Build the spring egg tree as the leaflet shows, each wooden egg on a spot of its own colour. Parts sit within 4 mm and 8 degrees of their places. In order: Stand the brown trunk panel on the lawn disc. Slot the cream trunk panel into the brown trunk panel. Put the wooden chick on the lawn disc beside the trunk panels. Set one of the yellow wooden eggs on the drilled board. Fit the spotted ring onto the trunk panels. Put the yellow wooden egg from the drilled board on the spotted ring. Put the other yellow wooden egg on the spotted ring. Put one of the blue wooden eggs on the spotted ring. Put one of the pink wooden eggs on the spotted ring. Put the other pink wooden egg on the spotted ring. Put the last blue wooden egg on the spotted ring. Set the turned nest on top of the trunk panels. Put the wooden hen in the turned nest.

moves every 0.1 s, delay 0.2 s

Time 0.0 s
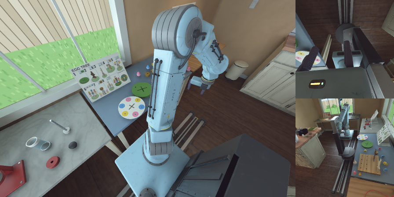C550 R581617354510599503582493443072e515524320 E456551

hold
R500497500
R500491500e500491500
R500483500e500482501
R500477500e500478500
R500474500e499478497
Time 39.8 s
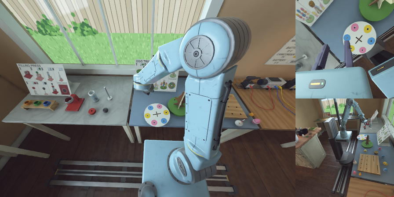C552 R508629362529585544584499446041e529527299 E502553

R554499496500510497500
R553500496500509497500
R554501496500509497500
R554503496500509497500
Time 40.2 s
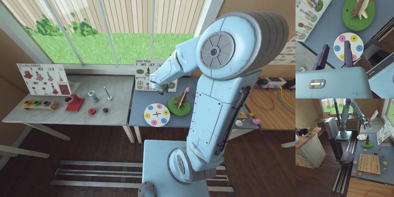C552 R532628360539583539575496434041e536524294 E502553

R552503496500509498500
R552503495500510498500
R554504495500510497500
R553506495499509497500
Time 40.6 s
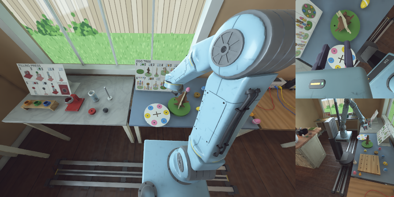C552 R556629359546582533565494424041e542523293 E502553

R552506495499509498500
R552506496500509498500
R553507496500509497500
R553508495499509497500
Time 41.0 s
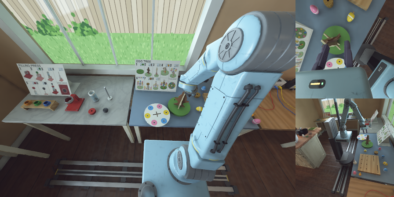C552 R579632356554581525553491416041e547524296 E502553

R553508495500509498500
R552508495500509498500
R552508496500509498500
R551509496500509498500e525512515
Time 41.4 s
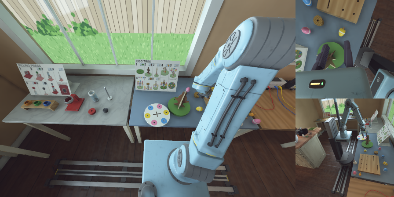C552 R603635354559579517540489409041e555527302 E502553

R552510495500509498500
R552511495501509498500
R551511496501508498500
R551511496501508498500
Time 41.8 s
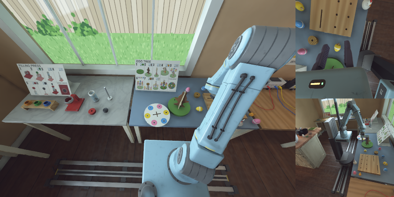C552 R626640352563577508527488405041e565533309 E502553

R552512496501508498500
R551513496501508498500
R550513496501508498500
R550514496502508498500
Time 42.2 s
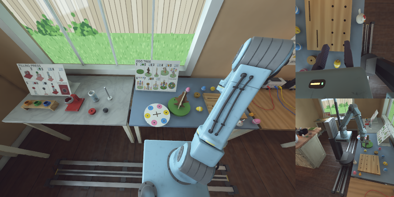C552 R649645350566575500514488402041e577541316 E502553

R550515497502508498500
R550516497502508498500
R549517497502508498500
R548519497502507498500
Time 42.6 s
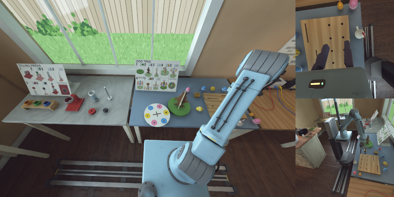C552 R672652348567574493501490400041e591552320 E502553

R549520497503507498500
R548521497503508498500
R546523497503507497500
R545526498503507497500
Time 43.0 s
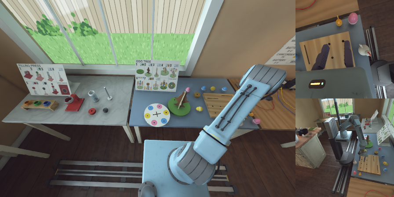C552 R694660346568572488488494401041e606567321 E502553

R543528498503507498500
R534527499503506498500
R524524500502504498500
R513515501
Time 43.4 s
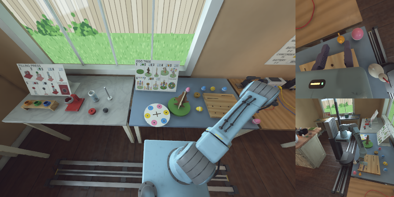C552 R713672344569570483477498403041e619586319 E502553

hold
hold
hold
hold
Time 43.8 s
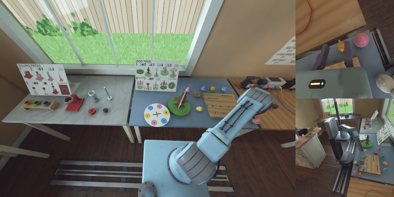C552 R718677344569570482475500403041e624597318 E502553

hold
hold
R500511500500502499500
R500522499501503499500
R501524500500503500500
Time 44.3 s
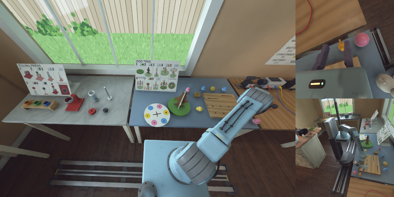C552 R718677344570569482474500403041e624597319 E502553

R501518500
R501515501
R501512501
R500507501
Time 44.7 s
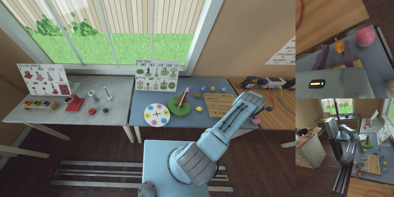C552 R718687344569569479471500404041e625606320 E502553

hold
hold
R500500500500500500482
hold
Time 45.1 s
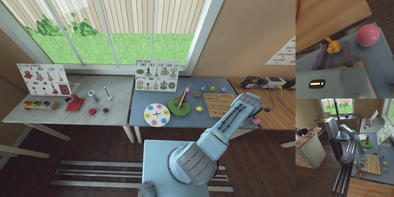C552 R718689345569569479471500404041e625609320 E502553

hold
hold
hold
hold
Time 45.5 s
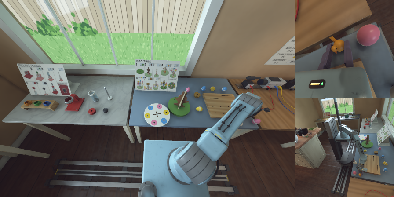C552 R718689345569569479471500404029e625609320 E502553

R498489504500500500490
R494478509
R483476520501502500500e490480508
R472480530e484481515
R464483533499502500500
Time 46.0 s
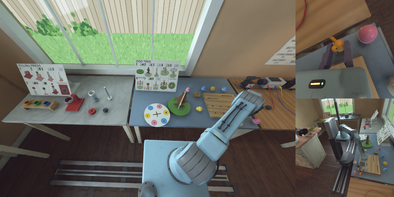C552 R716683348569569479471500404028e624605321 E502553

R460485530499503500500
R457488527
R455490525500502500500
R453490524500502500500
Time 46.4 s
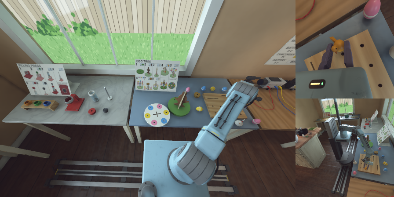C552 R700676361568569477467500405028e614597329 E502553

R453492523500503500500
R453493521500503500500
R451494520499502500500
R451494518499502500500e473488512
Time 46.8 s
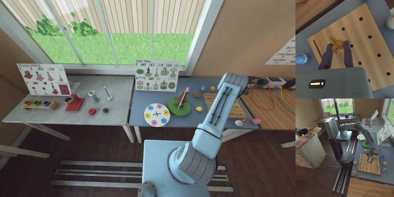C552 R679672372567569475464501407028e601588337 E502553

R451495518500503500500
R451496517
R449497517500502500500
R450497515500503500500
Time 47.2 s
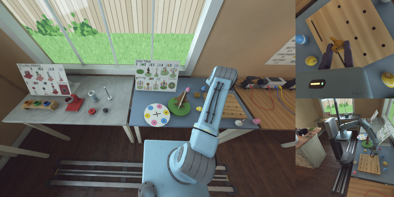C552 R658670380567569472461501408028e588583343 E502553

R451497514
R449499513499502501500
R448499513499502500500
R449499512500502500500
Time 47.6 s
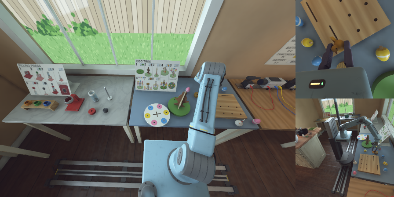C552 R635668387566569471459501409028e575579347 E502553

R448500511500503500500
R448501510500503500500e475501505
R449501509500502500500
R448501507500502500500
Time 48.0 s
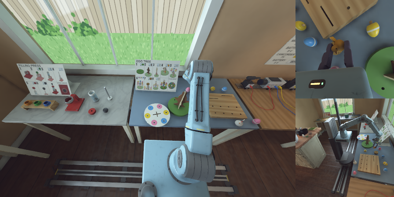C552 R612668392565569468455500411028e562579351 E502553

R447503506500502500500
R447505504500502500500
R448505501499502500500
R447506499499502500500
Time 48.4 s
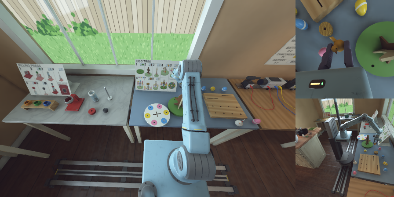C552 R589669395564569466453501412028e550579352 E502553

R449508496500503500500
R451511490
R456514485500502500500
R470516483
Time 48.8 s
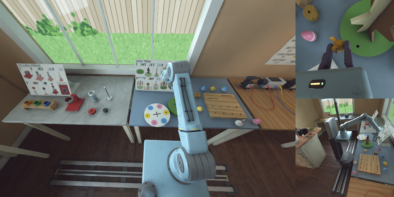C552 R566672394562569464449500414028e537581353 E502553

R488516486500501501500
R497511492
hold
hold
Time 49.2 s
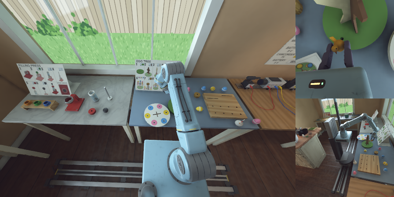C552 R555679387561570463448500415028e530583353 E502553

hold
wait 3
R513495508501501501500
R527490516503501504500
R540490517504502506500e535492500
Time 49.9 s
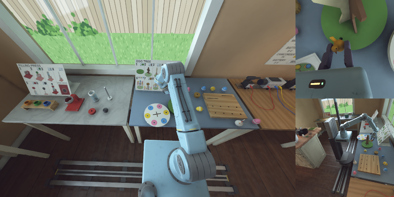C552 R555679387561570463448500415028e530583353 E502553

R546491513505502506500e539491499
R549493506505502506500e538489496
R550494500505502506500e539488493
R549497494505502506500
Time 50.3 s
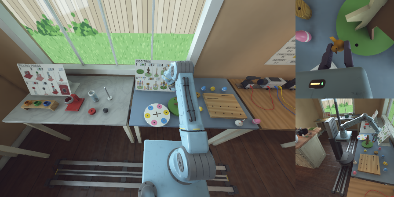C552 R570676394555576465446501416028e543580353 E502553

R548498491505502506500
R547498487505502506500
R547499484504503506500
R546500480504503506500
